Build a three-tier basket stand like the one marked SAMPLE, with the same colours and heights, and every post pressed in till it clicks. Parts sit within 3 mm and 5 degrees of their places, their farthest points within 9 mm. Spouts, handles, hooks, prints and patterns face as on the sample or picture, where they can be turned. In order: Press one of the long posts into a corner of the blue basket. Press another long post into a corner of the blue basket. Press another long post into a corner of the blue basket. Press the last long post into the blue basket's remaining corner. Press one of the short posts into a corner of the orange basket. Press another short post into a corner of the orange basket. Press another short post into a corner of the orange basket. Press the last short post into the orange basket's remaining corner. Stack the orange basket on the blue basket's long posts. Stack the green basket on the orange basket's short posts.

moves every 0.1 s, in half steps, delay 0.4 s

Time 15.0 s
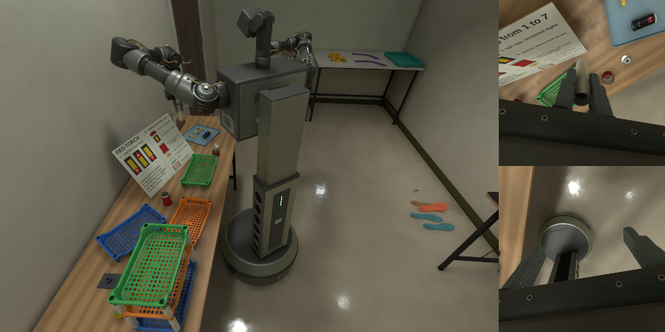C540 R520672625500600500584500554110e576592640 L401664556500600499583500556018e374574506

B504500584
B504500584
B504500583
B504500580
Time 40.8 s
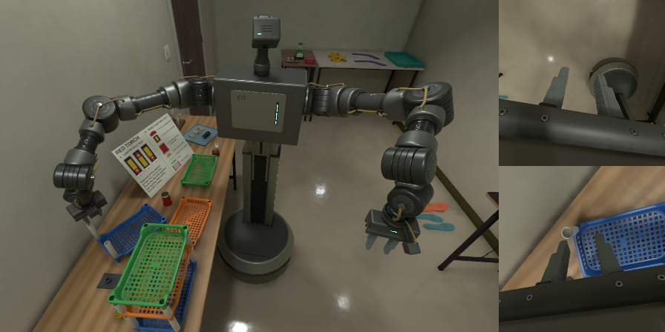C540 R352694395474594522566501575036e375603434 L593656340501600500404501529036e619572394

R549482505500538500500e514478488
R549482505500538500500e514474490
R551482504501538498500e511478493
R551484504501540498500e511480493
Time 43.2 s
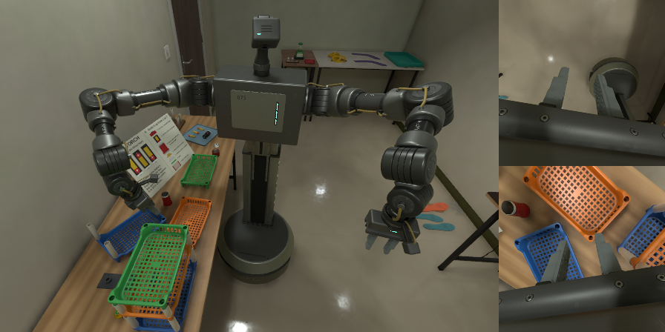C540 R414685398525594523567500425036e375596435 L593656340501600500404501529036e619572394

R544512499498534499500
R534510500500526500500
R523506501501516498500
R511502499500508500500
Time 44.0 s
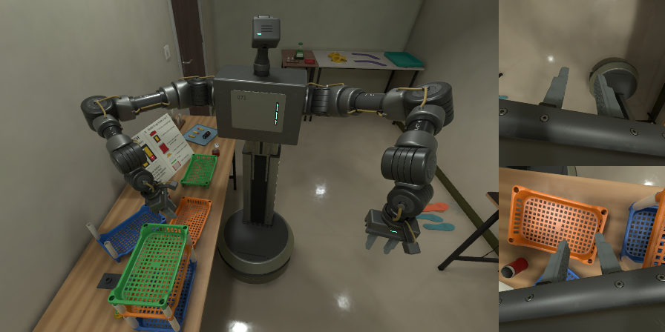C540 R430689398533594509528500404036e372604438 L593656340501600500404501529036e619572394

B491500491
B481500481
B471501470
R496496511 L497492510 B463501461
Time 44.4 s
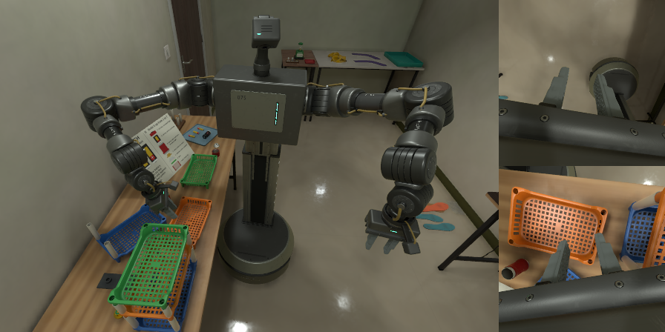C540 R430689398533594509527500404036e372604438 L593656340501600500404501529036e619572394

B455502454
L497498503 B447503447
B441503441
B437504438
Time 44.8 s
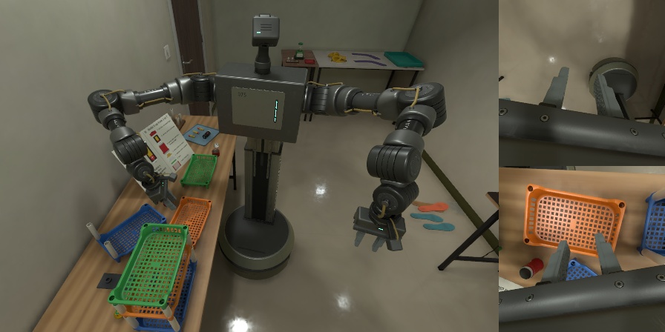C540 R425690413533594507520500402036e371604453 L583656344501600500407500536036e615572396

B435504435
R501498504500502500500 B434504434
B433504434
B435504435
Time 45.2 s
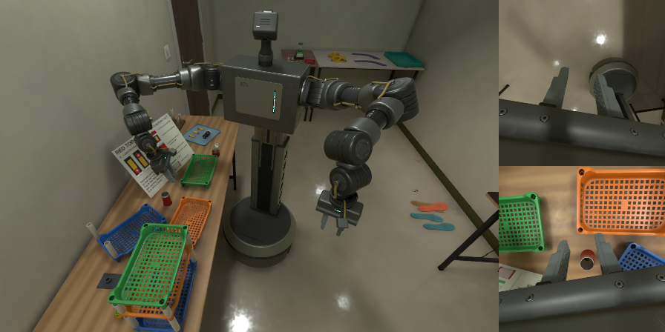C540 R418690453534594501504500400036e370604500 L561656358501600500414501551036e602573403

B437504437
B441504441
B448503448
B455502456
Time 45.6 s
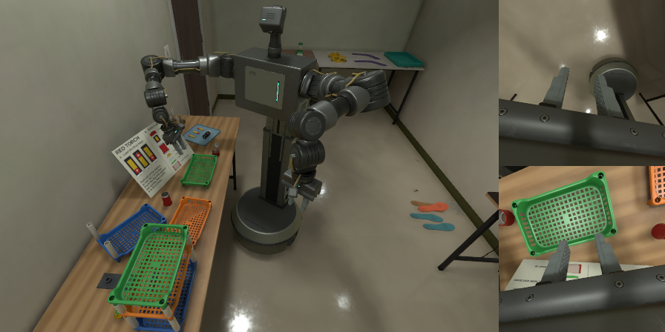C540 R418690504534594494482500402036e381605558 L539655381501600500426501568036e588572416

R501502492 L500504494 B462502463
B470502471
B480501481
L499502496 B490501492
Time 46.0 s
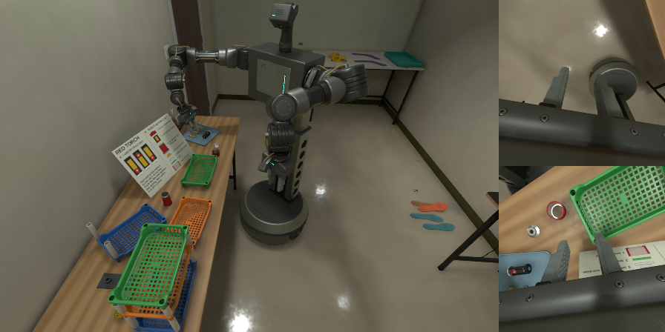C540 R427689545532594488465500406036e401605607 L525655403501600499440501580036e578572429

R498502493500498500500 L500504494
hold
hold
hold
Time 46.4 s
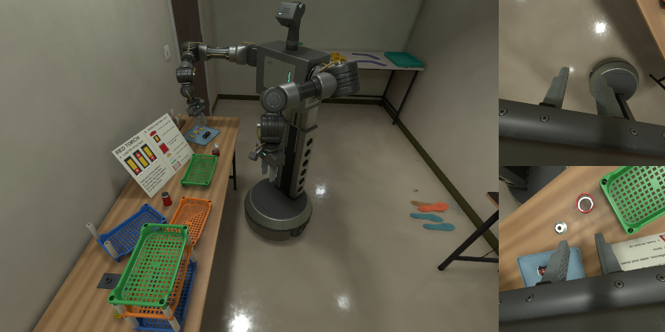C540 R434689563531594485458500409036e415605630 L520655414500600499446501584036e575572437

hold
R501498504
hold
hold
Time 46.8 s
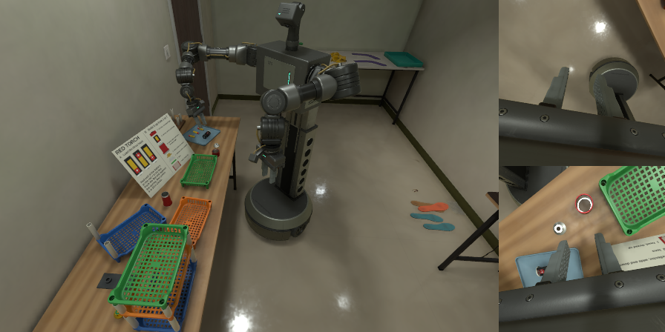C540 R434690562531594486459500409036e415605630 L520656413501600500446500584036e575573437

hold
hold
R496500507500504500500
R488500511500512500500
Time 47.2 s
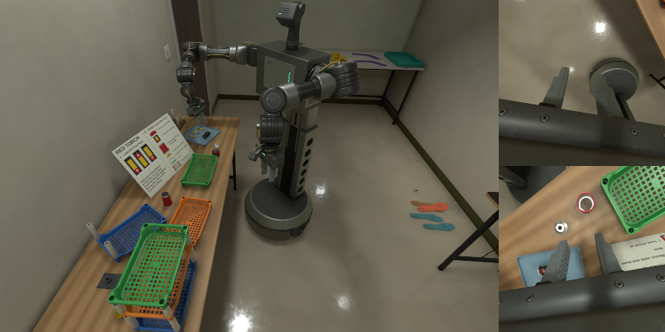C540 R434690563531594485458500409036e415605631 L520655414501600500446501584036e575572437

R477500518500522500500
R469500524500528500500
R463500530500534500500
R461500532500538500500
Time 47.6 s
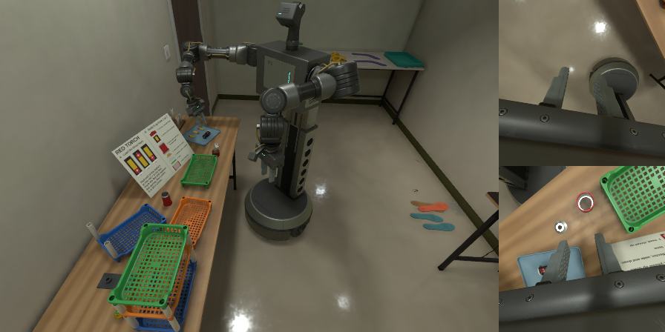C540 R433690563531594485456500410036e415605632 L520656414501600500446501584036e575572437

R460502533500540500500
R458502533500538500500
R458504533500538500500
R460504533500538500500
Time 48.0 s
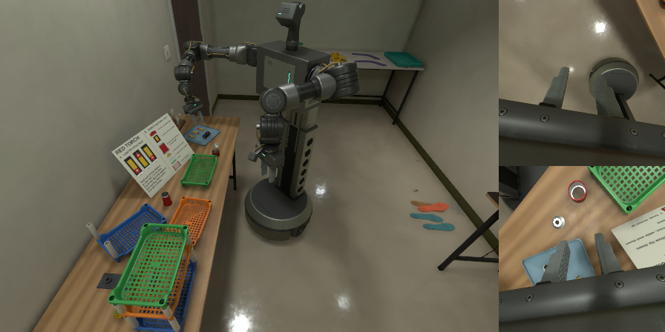C540 R426690569527594479438500421036e416606640 L520656413501600500446501584036e575573437

R460504533500538500500
R457504535500538500500
R458506533499538502500
R460506533499538502500
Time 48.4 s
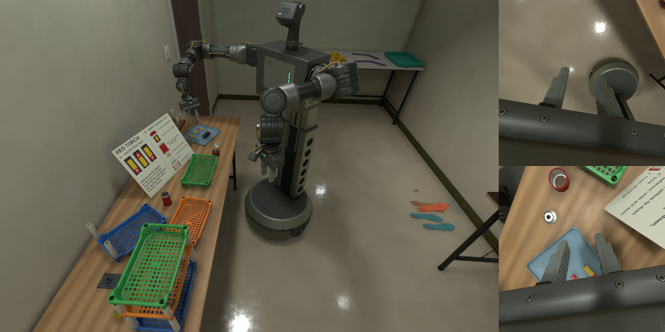C540 R418690575520594472419500441036e419607650 L520656413501600500446501584036e575573437

R460506533500538500500e511498533
R460506533500538500500
R460506533500538500500
R459508535500540500500
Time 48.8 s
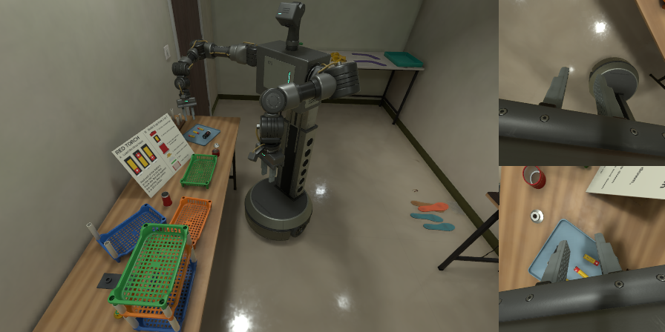C540 R409691582512594467406500466036e422608659 L520656414501600500446501584036e575573437

R460508533500538500500
R460508533500538500500
R460510533500538500500
R460510533502538501500
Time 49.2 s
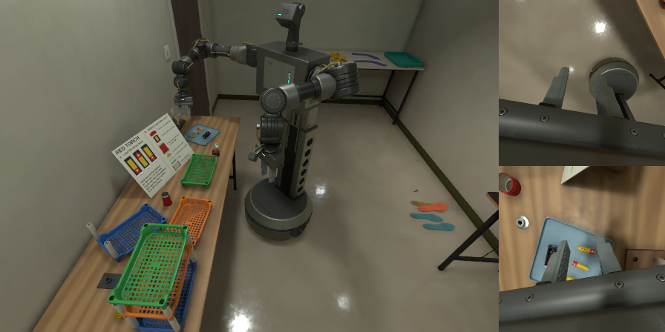C540 R401693590502594465400500493036e425609666 L520656413501600500446501584036e575573437

R459510535502538501500
R459510535500538500500
R460512533500538500500
R459512535499540502500
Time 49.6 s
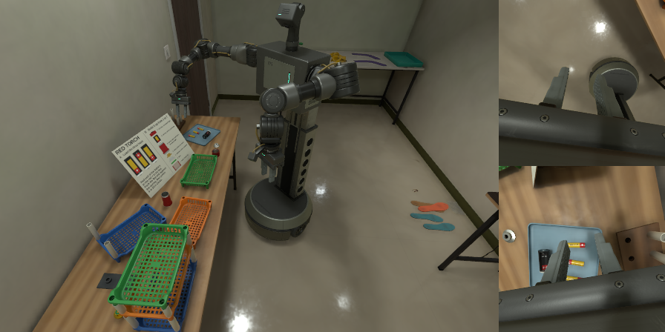C540 R392695597493594466402500521036e427610670 L520656414501600500446501584036e575573437

R461512536499540502500
R461512536500538500500e501496503
R460512533500538500500
R459514535500538500500
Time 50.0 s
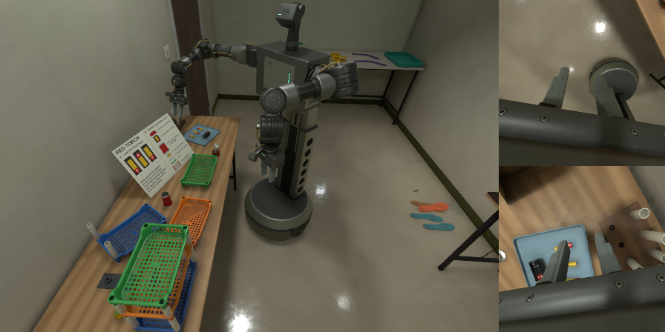C540 R384697604484594470412500547036e428611672 L520656414501600500446501584036e575573437

R461516536500538500500
R461514536502538501500
R463514537502538501500
R463512537500538500500
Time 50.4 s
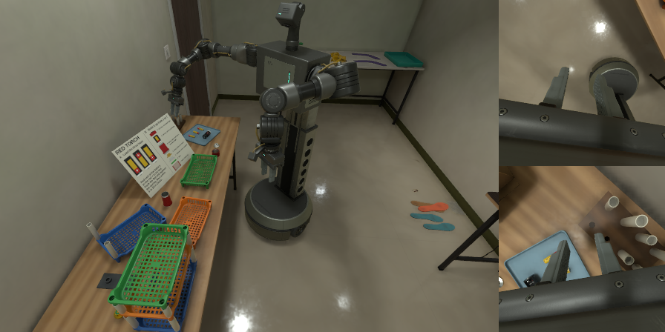C540 R376700611476594475428500569036e429611673 L520655414501600500446501584036e575573437

R464512535500536500500
R467512531500532500500
R476508524500524500500
R484504516499516502500
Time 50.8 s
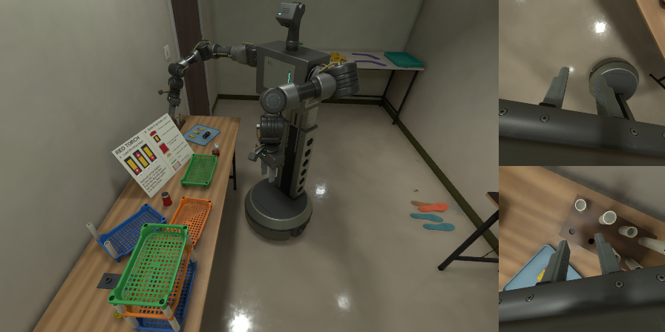C540 R368703619471594483450500586036e428613671 L520656414501600500446501584036e575573437

R493502508499508502500
R499500504502504501500
R500500500
R501500498500500500500
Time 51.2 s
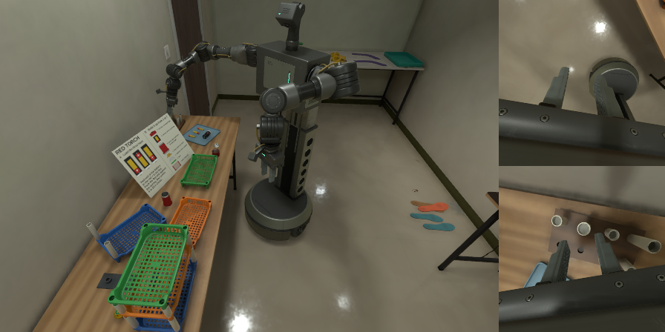C540 R362705625468594489469501595036e427614669 L520656414501600500446501584036e575573437

R500500500
hold
R496506499
R490516497
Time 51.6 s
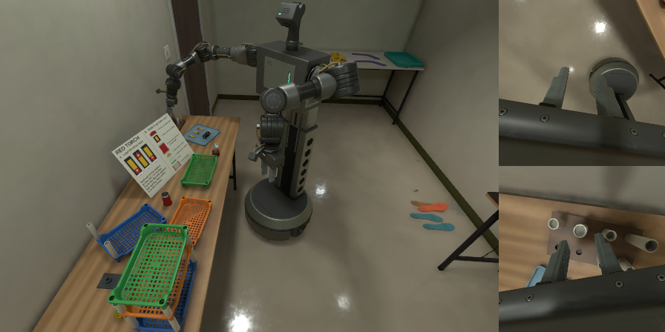C540 R361705626467594490471500596036e427614669 L520656414501600500446501584036e575573437

R483534493
R478554491
R479558493
R484546497
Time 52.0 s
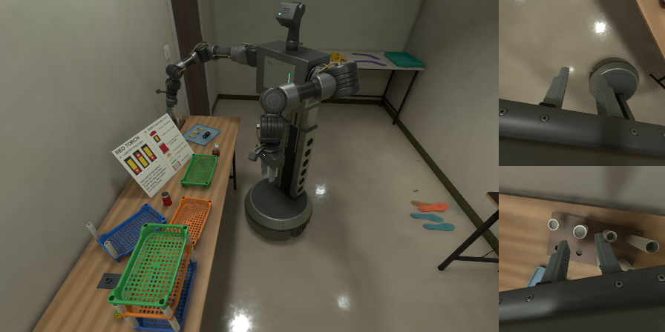C540 R360706626467594490471500596036e426615668 L520655414500600500446501584036e575573437

R490528497
hold
hold
hold
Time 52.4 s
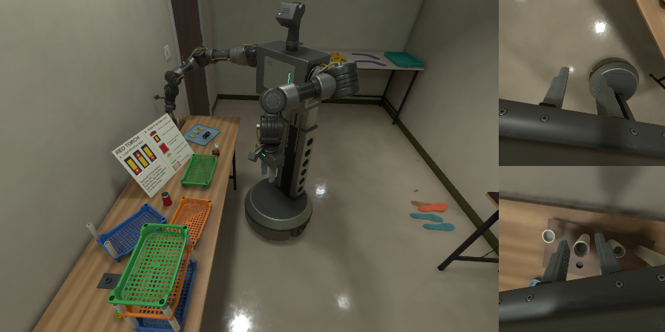C540 R356716624468594490471500596036e424620662 L520656413501600500446501584036e575573437

R500500500500500500464
hold
hold
hold
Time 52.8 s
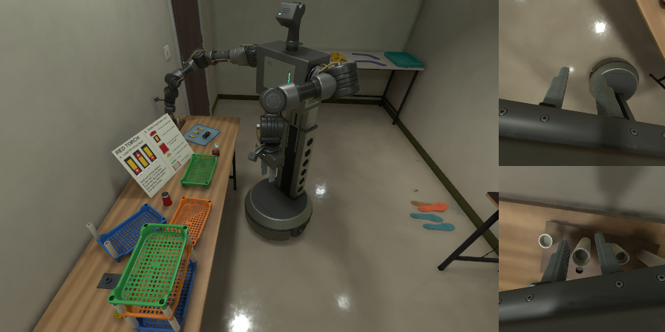C540 R356719624467594490471500596036e423622660 L520656414500600500446501584036e575573437

hold
hold
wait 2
R500492500
R500480500e501480504
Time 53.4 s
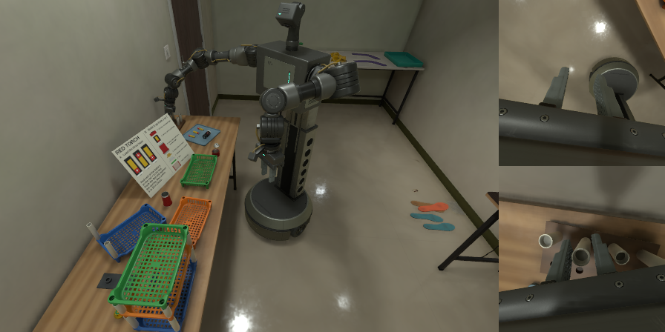C540 R355719624467594490471500596021e423622659 L520656414501600500446501584036e575573437

R505464497500498500500e504472514
R514448490500496500500
R531446474500488500500
R554456456500478500500
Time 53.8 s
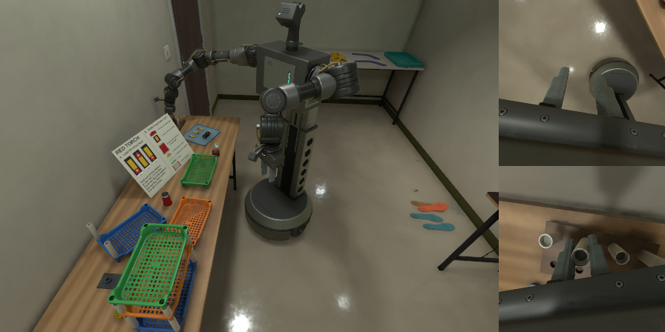C540 R355718624467594490471500596018e423622660 L520656414501600500446501584036e575573437

R573472441500474500500
R580480433500474500500
R583486432501474498500
R583490432501476498500
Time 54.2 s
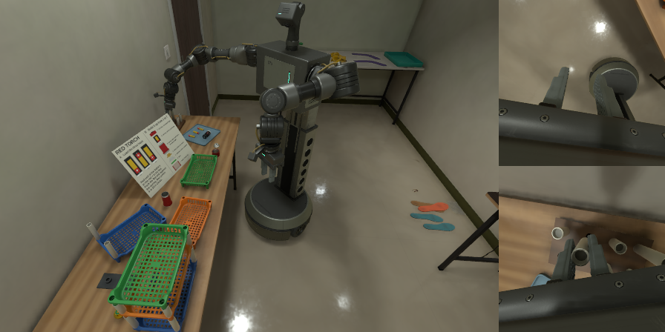C540 R358709621467594489467500595018e424616664 L520656414501600500446501584036e575573437

R583492432498478499500e495494490
R584496432498478499500
R583496432500476500500
R585496430501474498500
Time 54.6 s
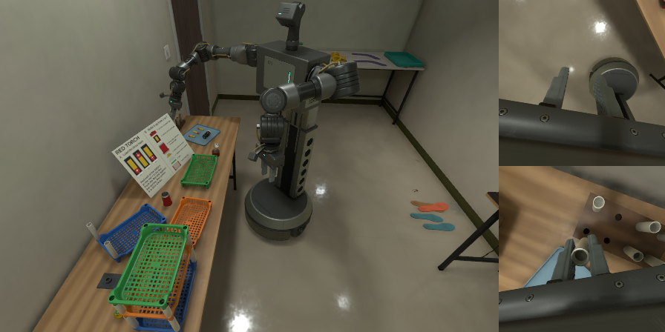C540 R374704608470594483450500587018e426614667 L520656414501600500446501584036e575573437

R583496432501472498500
R585498430500472500500e482502457
R585500430500472500500e481504448
R584500432500474500500e481506441
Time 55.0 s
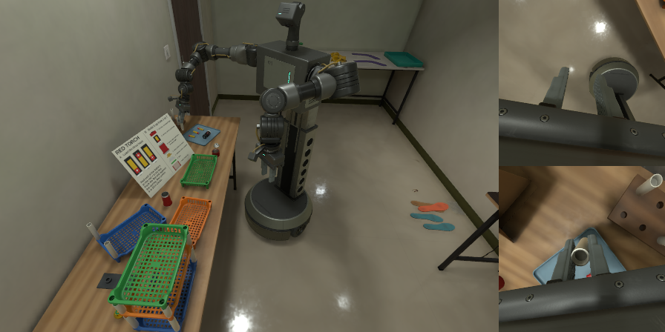C540 R392703594473594478437500577018e424614664 L520656414501600500446501584036e575573437

R581500436501476498500e482508438
R576500438501478498500e483508434
R563500449500480500500e487506441
R545500464500486500500e491502457
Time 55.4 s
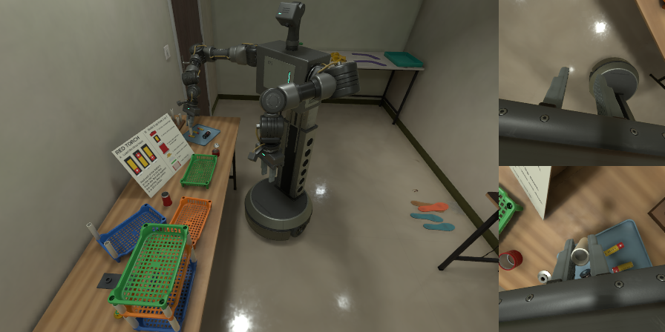C540 R409703579478594473423500563018e421615655 L520655414501600500446501584036e575572437

R525498481
R511500493498498499500
R503500499
hold
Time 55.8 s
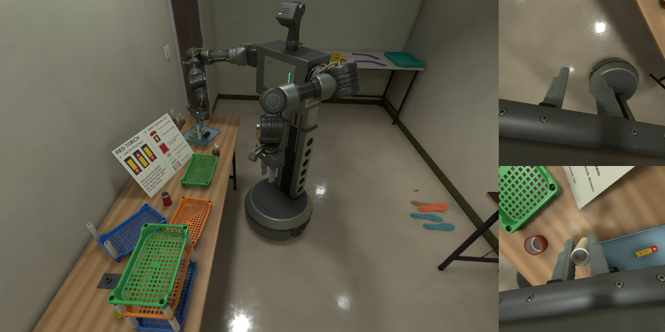C540 R424703567483594471413500550018e417616642 L520656413501600500446501584036e575573437

hold
B501500501
B504500506
B510500517
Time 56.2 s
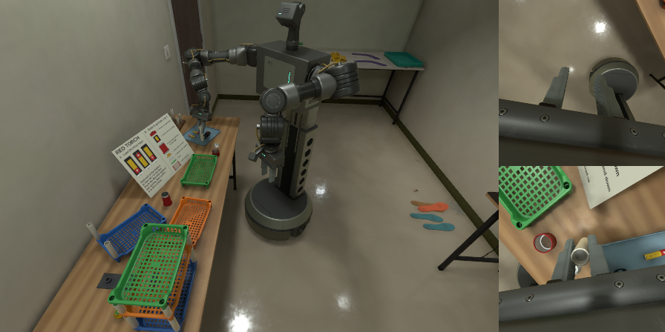C540 R428703564484594469412500548018e417617639 L520656414501600500446501584036e575572437

B518500527
L502504492 B526501535
L501506492 B532501541
R498502493502498501500 B536501548
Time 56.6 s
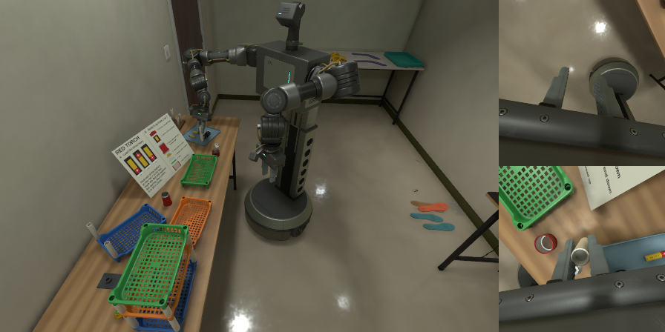C540 R427702562484594469412500547018e416617637 L521655413501600499445501584036e576572437

B540501555
L502498501 B543501563
B545501567
L505502497 B545501570
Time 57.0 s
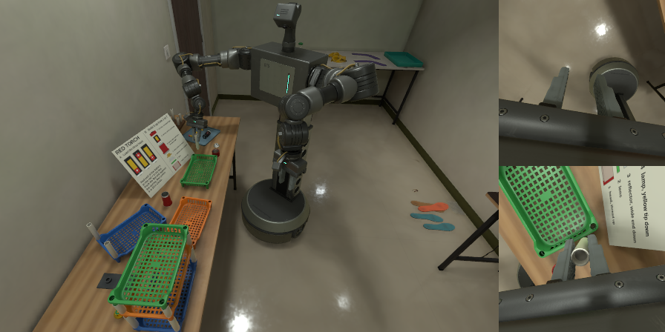C540 R424702536488594467406500534018e402617609 L538655401501600500434501575036e589573432

B544501570
B542501569
B539501565
B535501559
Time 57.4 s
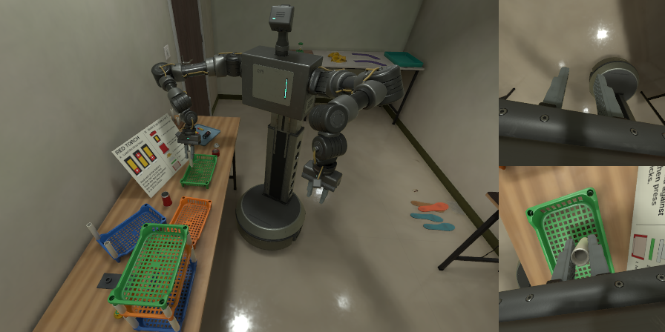C540 R424703494495594466401500513018e388616561 L563655385501600500420501561036e606573426

R501498503 B529501550
L499498502 B523500540
B516500528
R498498506 L496496505 B509500517
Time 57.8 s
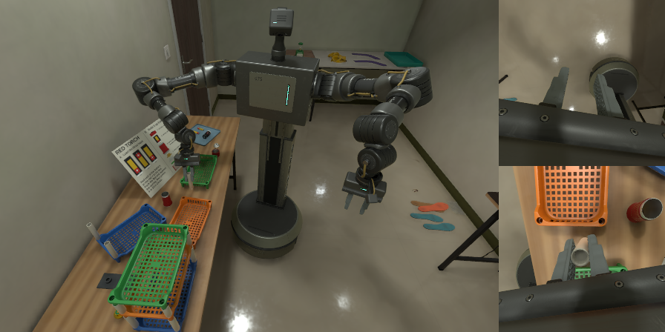C540 R433703453502594466400500492018e384616510 L592656375501600500410501543036e626573425

R496498507 L494496505
hold
hold
L500500500
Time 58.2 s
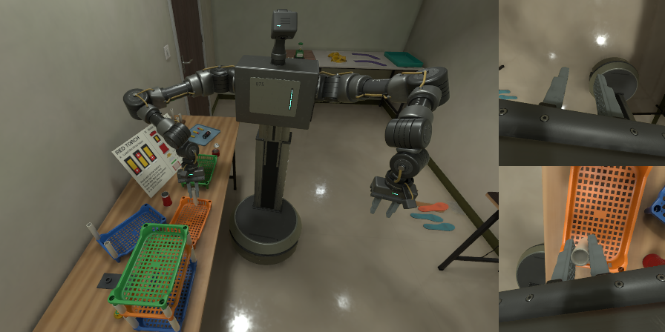C540 R442703430506594467402500480018e386616481 L609656372500600500405500531036e637573426

hold
hold
hold
hold
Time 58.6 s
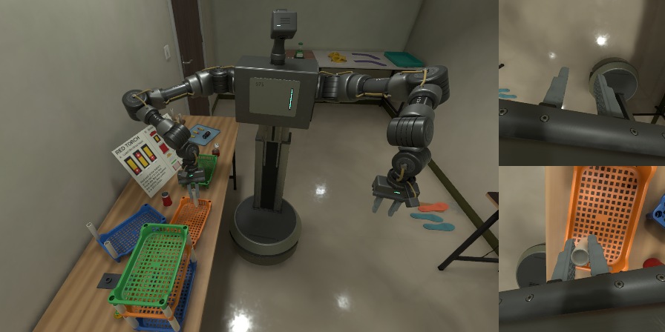C540 R442702430507594466402500479018e386616480 L610655373501600500405501530036e637573426

R486498498
R470498490
R443496480
R421496473
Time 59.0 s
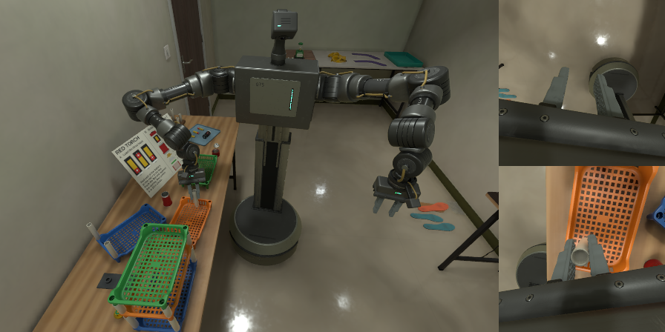C540 R443703429507594466402500479018e387616479 L610656373501600500405501530036e637573426

R403494467
R399494468
R401492467500502500500
R411492470e493488517
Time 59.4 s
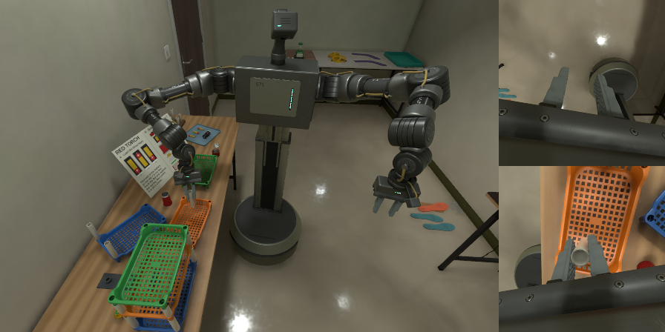C540 R437702427507594466402500479018e384616483 L611656373501600500405501530036e637573426

R432494476e494488511
R454496485
R479500493
hold
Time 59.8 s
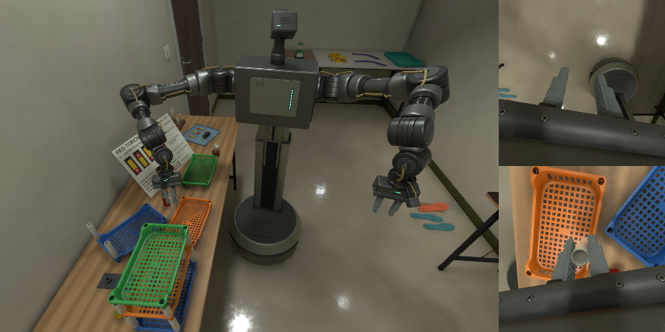C540 R417701420507594467402500479018e380615492 L610655373501600500405501530036e637573426

hold
hold
hold
R500510500
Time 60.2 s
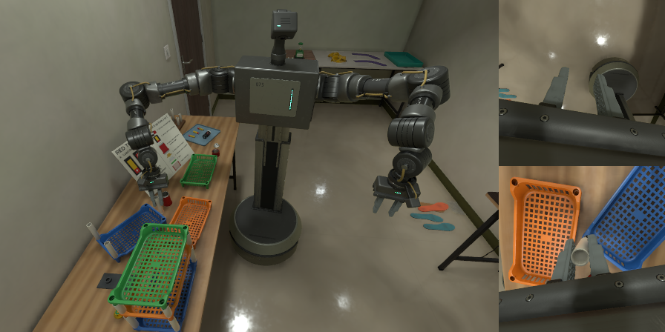C540 R406700417507594466402500480018e379613493 L610656373501600500405501530036e637573426

R500524500
R500536500
R501542498
R500536500
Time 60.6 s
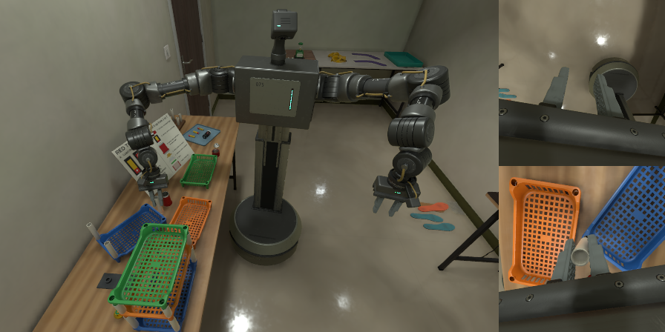C540 R406700417507594466402500480018e380613493 L610656373501600500405501530036e637573426

R500524500
R500518500
R500516500
R500518500
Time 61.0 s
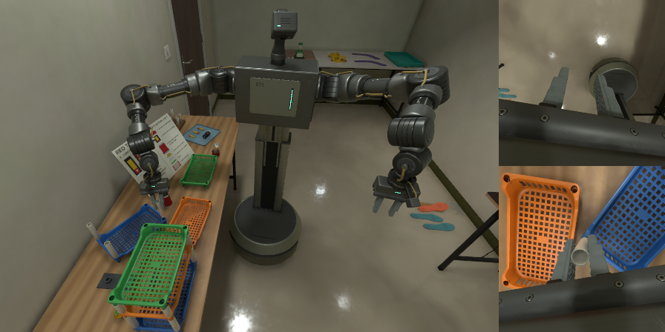C540 R406707417507594467402500480018e380616492 L610656373501600500405501530036e637573426

R501518498
R501518496
R501524498
R501526498
